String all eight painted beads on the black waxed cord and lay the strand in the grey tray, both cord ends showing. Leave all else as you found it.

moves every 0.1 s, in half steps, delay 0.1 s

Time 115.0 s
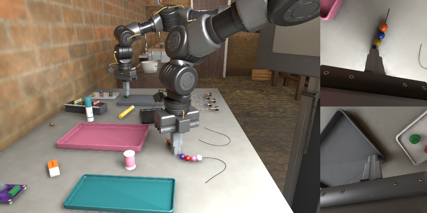C519 R454576523500600500417500556000e511485532 L508581387498600507593499537000e556482351

R500498500
R500496500
R501488498
R501484498
R500488500
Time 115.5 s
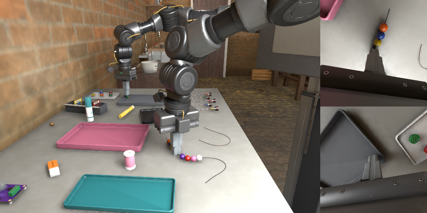C519 R454575523500600500417500556000e511484532 L508581387498600507593499537000e556482351

hold
hold
hold
hold
hold
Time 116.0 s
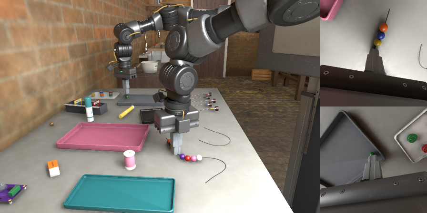C519 R454574523500600500417500556000e511483532 L508581387498600507593499537000e556482351

hold
hold
R503498499498460499523
R503494499496418498500
R501490498493402496500
